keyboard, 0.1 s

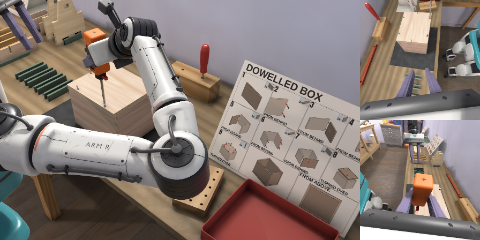R -206 511 836, -51 60 62, 77 -1 64, 42. L -442 580 1042, 40 90 -17, -41 1 -91, 37. Base. Camera 812, 1 65 76, 100 -1 0

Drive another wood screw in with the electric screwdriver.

R> f1 x10
